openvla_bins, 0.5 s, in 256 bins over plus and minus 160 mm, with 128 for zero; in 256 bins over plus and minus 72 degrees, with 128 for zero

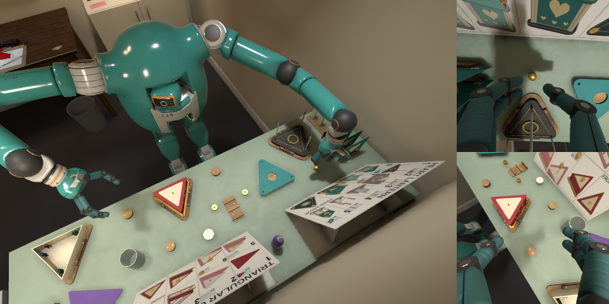R -383 146 734, 59 50 64, -9 82 -57, 97, tips 0 -57 145, 12 56 147, -12 57 146. L 371 31 907, 5 54 84, -89 41 -21, 32, tips 0 25 145, 12 -24 146, -12 -24 147. Base. Camera 886, -5 -53 -85

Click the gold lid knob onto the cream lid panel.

120 129 123 132 136 135 195 128 128 128 128 128 128 128 128 128 128 128 128 128 128 128 64 128 128 128 128 128 128 128 128 128 128 128 128
